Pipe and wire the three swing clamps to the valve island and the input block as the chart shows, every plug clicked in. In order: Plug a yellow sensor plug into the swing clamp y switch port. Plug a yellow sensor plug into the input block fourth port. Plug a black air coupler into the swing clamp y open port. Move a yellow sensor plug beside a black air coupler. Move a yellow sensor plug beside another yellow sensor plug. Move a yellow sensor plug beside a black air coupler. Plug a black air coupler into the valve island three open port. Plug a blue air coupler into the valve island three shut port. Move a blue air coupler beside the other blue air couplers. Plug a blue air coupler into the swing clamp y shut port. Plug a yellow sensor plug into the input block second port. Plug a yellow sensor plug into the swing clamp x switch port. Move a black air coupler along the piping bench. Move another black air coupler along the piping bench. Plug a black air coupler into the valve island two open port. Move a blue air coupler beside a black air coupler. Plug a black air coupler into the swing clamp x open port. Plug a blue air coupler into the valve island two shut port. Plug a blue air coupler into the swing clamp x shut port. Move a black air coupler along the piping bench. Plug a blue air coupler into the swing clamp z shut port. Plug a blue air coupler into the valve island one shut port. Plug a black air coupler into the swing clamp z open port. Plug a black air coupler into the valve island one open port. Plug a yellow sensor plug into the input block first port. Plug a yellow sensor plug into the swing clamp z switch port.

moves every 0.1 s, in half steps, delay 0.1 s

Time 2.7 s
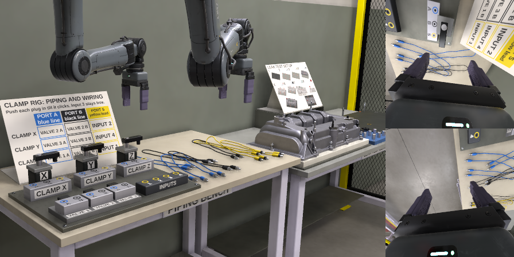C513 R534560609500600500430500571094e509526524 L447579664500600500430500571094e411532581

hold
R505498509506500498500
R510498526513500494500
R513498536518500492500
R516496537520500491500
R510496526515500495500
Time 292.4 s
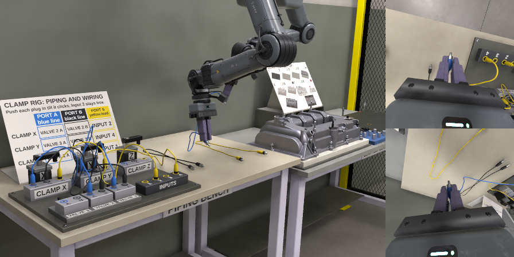C513 R534580733468595503494501400012e624506782 L512601643511598483430495428012e561518586

R532478540501532504500 L471446515523488526500
R523484533501524504500 L471446515522488524500
R516490524501516504500 L474446517522486524500
R508494512501510502500 L471444515523488526500
R501498504 L471446515524488524500
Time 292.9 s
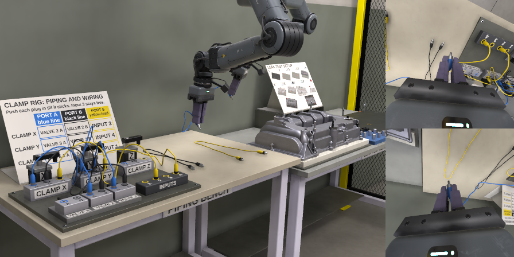C513 R542575743466593511469500405012e628497789 L504586647487599505441496419012e560509571

L475454514521490521500e445468452
L485464511516492516500e454478466
L488480502507496510500
hold
hold
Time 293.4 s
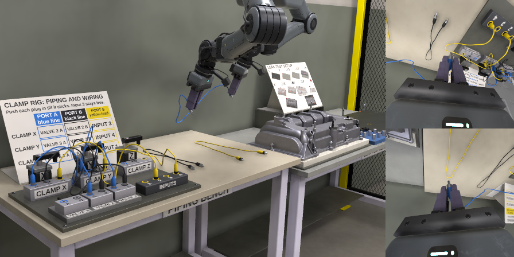C513 R542575743466593512467500406012e628497789 L499575650470593519448500415012e547502559

L498500501
hold
hold
hold
hold
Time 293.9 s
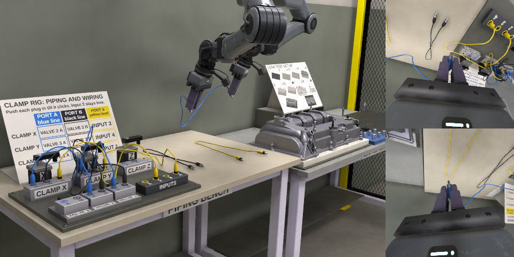C513 R542575743466593512467500406012e628497789 L498575650469593519448500414012e547502559

hold
hold
hold
hold
hold
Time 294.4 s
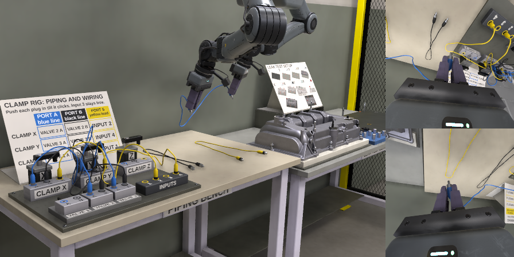C513 R542575743466593512467500406012e628497788 L498575650469593519448500415012e547502559

hold
B500503499
B499509497
B499516495
B498522494
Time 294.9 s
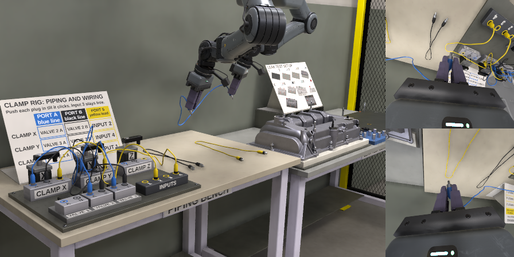C513 R542575742466593512467500406012e627497787 L498575649469593519448500415012e546502558

B498528492
B497534490
B497540488
B497545487
B496549486
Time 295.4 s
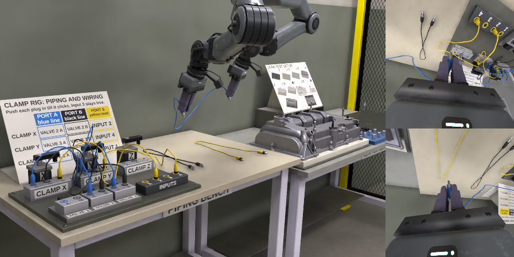C513 R538575727467593513463500407012e625497769 L491575636470593520445500417012e536502543

B496554484
B496558483
B495561482
B495564481
B495567480
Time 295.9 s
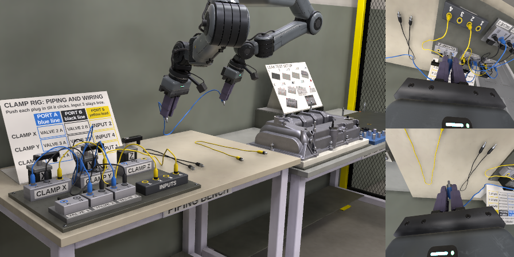C513 R530575700468593515458500409012e620497736 L477575612471593522440500420012e516502516

B495569479
B495570479
B495570479
B495570480
B495570480
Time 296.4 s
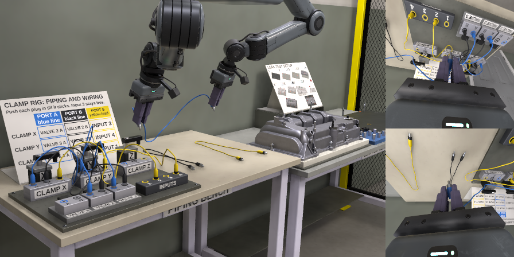C513 R518575667469593518450500413012e610497696 L458575583473593524433500425012e489502485

B495569480
B496567480
B496564481
B495561482
B495557483
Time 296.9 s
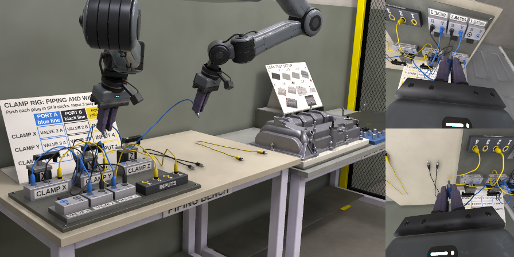C513 R503575636470593520444500417012e597497658 L436575557475593526428500431012e460502457

B496553484
B497549485
B497545487
B497539489
B497533490
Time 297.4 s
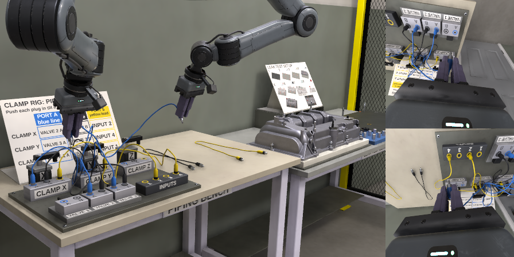C513 R490575612472593522439500421012e585497629 L418575538477593528424500435012e436502436

B497527491
B498521494
B499515496
B500508498
hold
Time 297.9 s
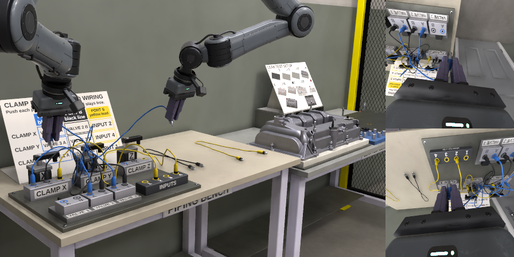C513 R483575601472593523437500423012e579497615 L410575529478593528422500437012e425502427

hold
hold
hold
R487504511501496504500 L502506506505502503500
R470508524504490507500 L504514511510506505500
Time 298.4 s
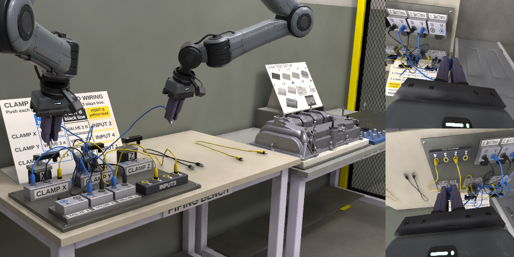C513 R483575601472593523437500423012e578497615 L409575529478593528422500437012e424502427

R451512538506484513500 L505524517516510510500
R435516548507478517500 L507532521519514513500
R428520556508476518500 L508534527521516514500
R422520560509474522500 L509536529525516513500
R421520561509472522500 L510538526525516513500
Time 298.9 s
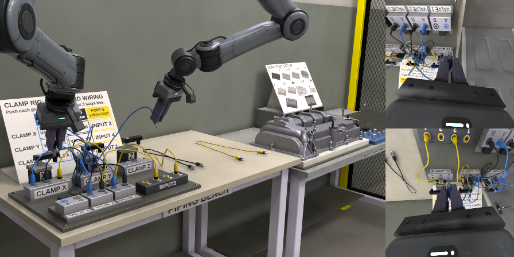C513 R468579612457588523450499413012e574499618 L411582534473585544416501446012e425502427

R421520561509472522500 L512540524523516514500
R422520560509474522500 L509542520518512511500
R427524554509474520500 L506544513513508507500
R442530541507480515500e458522513 L504548507508506504500
R461536529506488511500 L501552504
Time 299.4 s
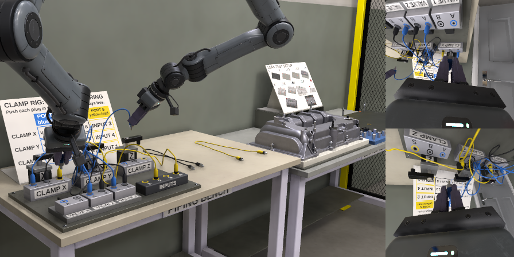C513 R447586629435575516475499403012e564505622 L413594540471572563410501457012e426506430

R478544517502492508500 L503556501
R490552507 L500556500500500500500
R495556506 L500548500
R498560501 L500536500
R503554497 L502518499
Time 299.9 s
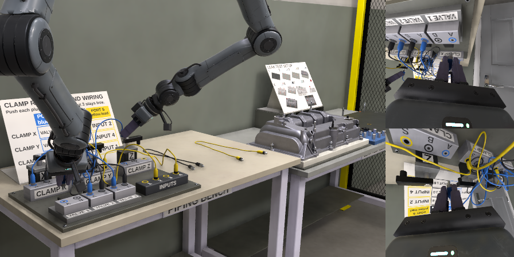C513 R440599633430571513481500402012e555512620 L413608541471570565409500458012e429512437

R505546494502500499500 L499504498
R507536496 L499500498
R506528494
R505516496
R501506497
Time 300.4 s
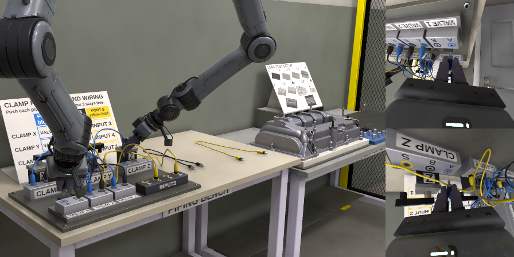C513 R442611632430571513481500402012e551516616 L414611541471571564409500459012e429513438

hold
hold
hold
hold
hold
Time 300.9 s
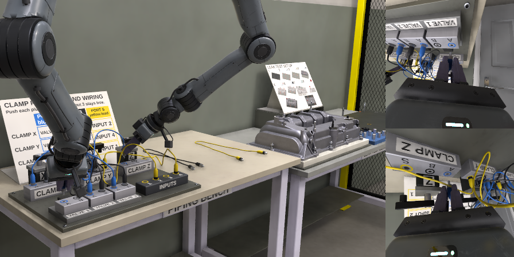C513 R442611632431571513481500402012e551517616 L414611541471571564409500458012e429513438

hold
hold
R501500502
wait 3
R499510503 L500512500
R499522503 L500522500
R500522500498498501500 L501520502
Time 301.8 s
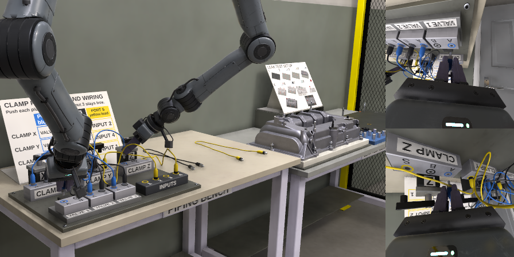C513 R442612632431571513481500402012e550517616 L414612541471571564409500459012e429513438

R500516500 L502518499
R501514502500500500500 L500516500
R500512500 L500512500
R500508500
R501504502 L500504500
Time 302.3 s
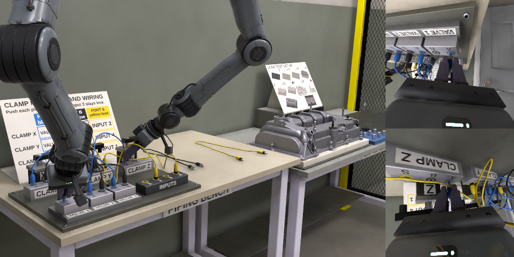C513 R442617632430570512482500402012e548518615 L414617541471571565409500459012e430515441

hold
hold
R501508502 L500508500
R501514502 L500514500
R501516502 L500516500
R501518502 L500518500
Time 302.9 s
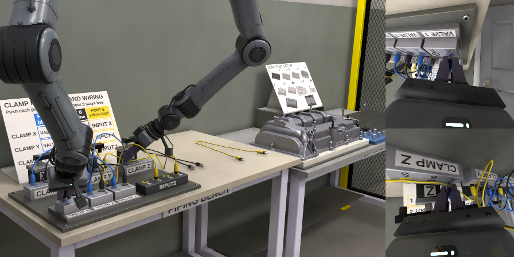C513 R442618632430570512482499402012e547519614 L414618541471570565409500459012e430516442

R501516502 L500514500
hold
hold
R501506502500500500514 L500506500500500500515
R501500502500500500509 L500502500500500500508
L500500500
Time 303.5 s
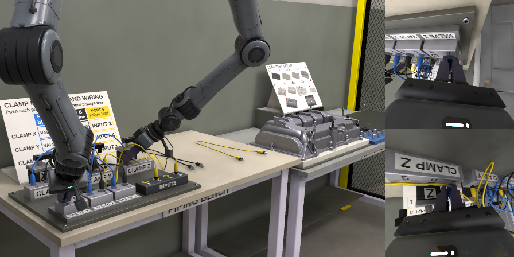C513 R442619632429570512483499402012e546519614 L414619541470569566409500459012e431516442

hold
hold
hold
hold
R502496499 L501496497
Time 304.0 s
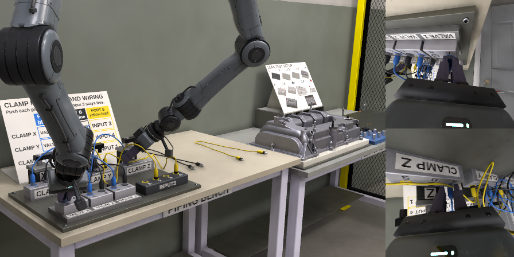C513 R442619633430570512483499402021e546519614 L414619541470570565409500459016e431516442

R514480498 L505482488
R526464496 L510468478
R530456495500502500500 L513458475
R528456495498506501500 L511448476500498500500
R518456498501516502500e536480501 L507436481500492500500e497466463
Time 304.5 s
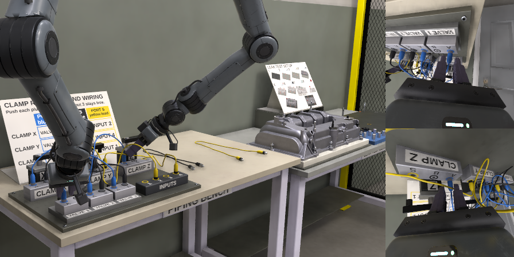C513 R446612632430570513482499402021e554515615 L416612537471570565409500458020e430512436

R509456503501526502500 L502424487500486500500
R504458505500534500500 L498418492498484501500
R504460507500538500500 L499420496496484499500
R504460505500538500500 L499436498490488495500
R502458506500536500500 L501456497484494490500
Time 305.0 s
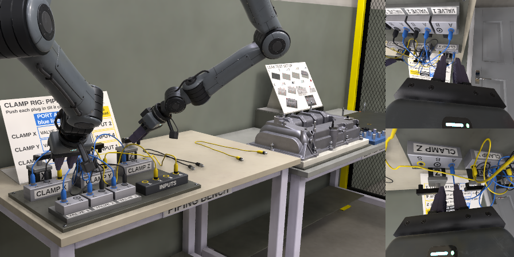C513 R450600633435570530457499410021e561513612 L416591533464571560415500448020e432503427

R502458508500536500500 L503476497477500488500
R506460505500536500500 L507490496474506485500
R512466492499530496500 L507494496472508484500
R518470478495520491500 L506492494470508484500
R531478459491506486500 L509492495471508482500
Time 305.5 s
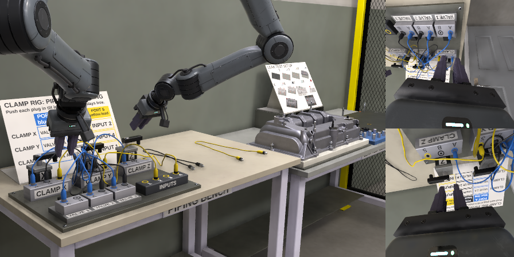C513 R451589633449571549430499428021e562517602 L418584532474587543414499449020e431502427

R543486443488494481500 L510494493471506482500
R551492427485484478500 L506494492475506487500
R553494422482480476500e538468513 L505494496482506489500
R554494420482480476500e534468514
R556494419482478476500 L502500499497500499500
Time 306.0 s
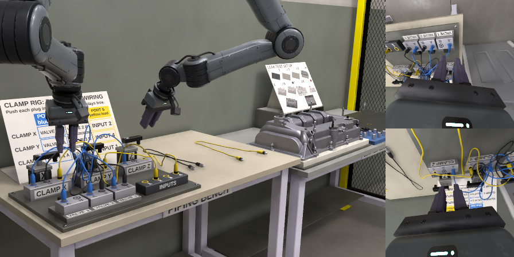C513 R463584616461585536435502424021e570512602 L419582530489597522411500455020e432507431

R556494417480478475500
R555494422480480477500
R548494432483482480500
R538496446488486483500
R520498471493492490500
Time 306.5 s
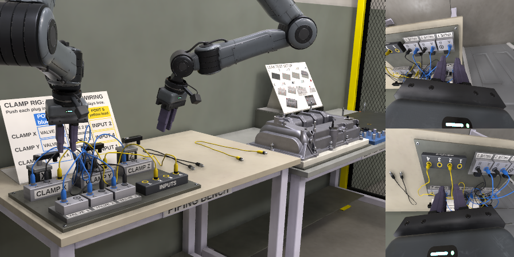C513 R479582595476596514451500413021e578505599 L420582530490597520411500455020e432507431

hold
R501500497
L500500500
hold
hold
B505498496
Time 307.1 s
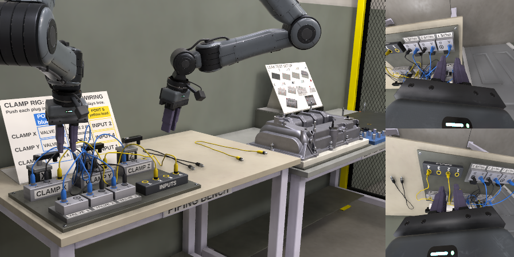C513 R481582591480597510454500411021e580505595 L420582530490597520411500455020e432507431

B515495488
R497500505 B525491479
B534487471
B542484464
B549482458
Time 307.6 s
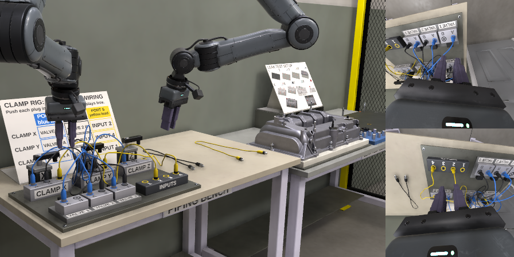C513 R481582601480597511449500414021e579505599 L416582543491597521408500460020e422507444

B554479454
B558477450
B560477448
B560477448
B559477449
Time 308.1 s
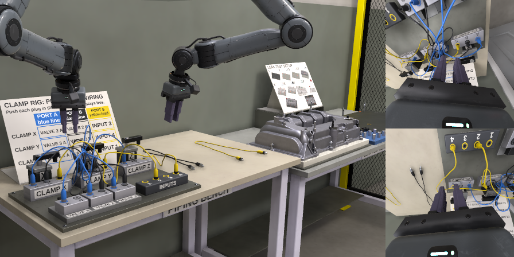C513 R482582631483597515434500425021e578505610 L408582586495597522402500478020e396507487

B556478452
B551480456
B545483461
B538486468
B529490475
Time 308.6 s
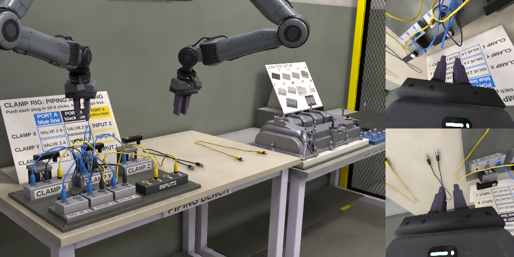C513 R489582660486597517422500438021e580505622 L408582629499597523400500496020e379507534

B520493483
B510497491
hold
hold
hold
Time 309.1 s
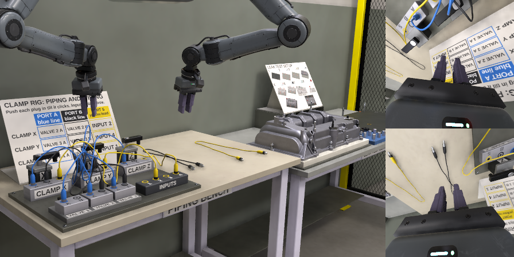C513 R493582668487597518418500442021e581505626 L410582642500597523400500501020e375507549

hold
hold
R498502501
R497510503495500497500
R499522504489502493500
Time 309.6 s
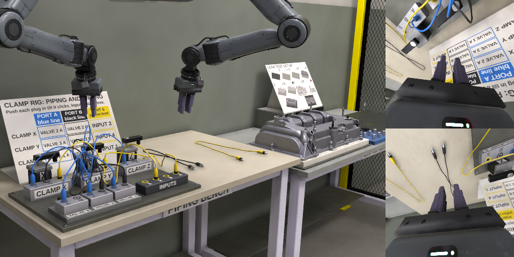C513 R492583668487598518419500442021e581505626 L410582642500597523400500501020e375507549

R503538501482504489500e400552414
R506548505476504484500
R506552505473504481500
R503554503471504482500
R502556506471506482500
